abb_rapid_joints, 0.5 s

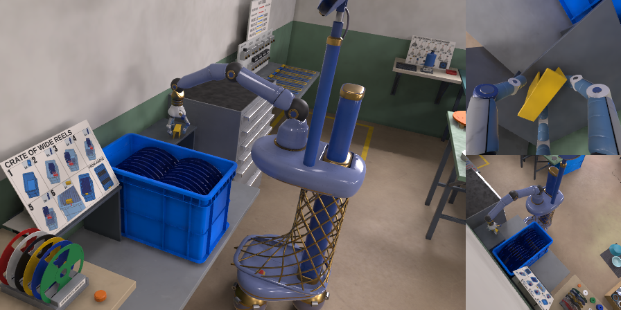R joints 3 65 0 55 0 60 -21, 679 -23 331, 0 1 -100, 95 32 1, 63, tips 0 -40 147, 34 20 147, -34 20 147. Torso joints 591. Base. Camera -246 1785 1293, 28 -84 -47, -93 -36 10
MoveAbsJ [2.5,64.7,0.4,55.3,0.3,59.8,-21.0], vmax, fine, tool0;
g_MoveTo 62.9;
Set_thumb [0.0,-39.8,147.0];
Set_index [34.1,19.8,146.8];
Set_middle [-33.8,19.7,146.7];
Set_torso [591.3];
Set_base [0.0,0.0,0.0];

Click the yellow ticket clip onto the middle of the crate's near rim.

g_MoveTo 43.3;
Set_thumb [0.0,-28.0,147.0];
Set_index [25.6,14.6,146.7];
Set_middle [-24.9,15.0,146.7];
Set_base [0.0,-0.2,0.0];
